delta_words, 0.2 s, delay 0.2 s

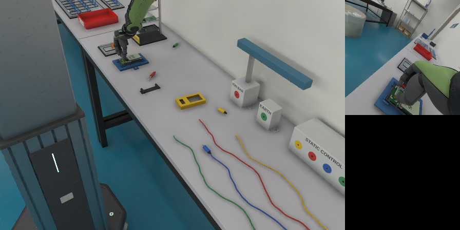R -238 774 1393, -2 100 -1, -58 0 81, 22, tips 15 26 124, 23 60 124, 6 66 126, -11 43 56. Base. Camera 1635, 0 64 77, 100 0 0

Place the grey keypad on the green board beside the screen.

R down 21 tipaway 0 close 16t500512497i500497499m500489496r500500500 B500500500
